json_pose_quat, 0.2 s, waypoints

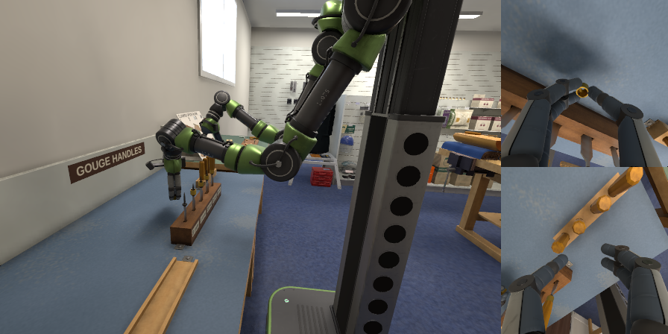R 553 -255 944, 0 -6 -100, -60 -80 5, 49, tips 0 -34 145, 12 32 146, -12 32 146. L 607 47 848, 0 0 -100, 46 -89 0, 8, tips 0 13 145, 12 -12 146, -12 -12 147. Base. Camera 272 802 1185, 8 -96 -28, -99 -10 4
{"right": {"position": [0.553, -0.255, 0.944], "rotation": [0.030, 0.948, -0.315, 0.012], "gripper": 0.049, "thumb": [0.000, -0.034, 0.145], "index": [0.012, 0.032, 0.146], "middle": [-0.012, 0.032, 0.146]}, "left": {"position": [0.607, 0.047, 0.848], "rotation": [0.001, -0.972, -0.234, 0.001], "gripper": 0.008, "thumb": [0.000, 0.013, 0.145], "index": [0.012, -0.012, 0.146], "middle": [-0.012, -0.012, 0.147]}, "base": [0.000, 0.000, 0.000]}

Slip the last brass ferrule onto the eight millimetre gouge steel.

{"right": {"position": [0.574, -0.317, 0.945], "rotation": [0.019, 0.964, -0.265, 0.009], "thumb": [0.000, -0.033, 0.145], "index": [0.012, 0.033, 0.146], "middle": [-0.012, 0.031, 0.146]}, "left": {"position": [0.586, 0.092, 0.889], "rotation": [0.003, -0.972, -0.234, 0.006], "gripper": 0.000, "thumb": [0.000, 0.003, 0.141], "index": [0.012, -0.004, 0.143], "middle": [-0.012, -0.004, 0.144]}}
